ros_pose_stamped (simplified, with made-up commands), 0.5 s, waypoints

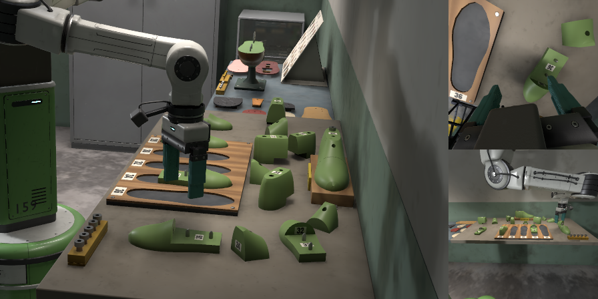R 845 -73 99, 0 0 -100, 99 -14 0, 88. Base. Camera 1842 -812 566, -73 61 -31, 63 78 5
pose: {position: {x: 0.8453, y: -0.0730, z: 0.0989}, orientation: {x: -0.755, y: -0.656, z: -0.001, w: 0.000}}
gripper: {position: 0.0878}
base: {forward: 0.0000, left: 0.0000, turn_left: 0.000}

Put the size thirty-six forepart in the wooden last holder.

pose: {position: {x: 0.8878, y: -0.1084, z: 0.0770}, orientation: {x: -0.914, y: -0.405, z: -0.001, w: -0.001}}
base: {forward: 0.0002, left: -0.0001, turn_left: 0.000}
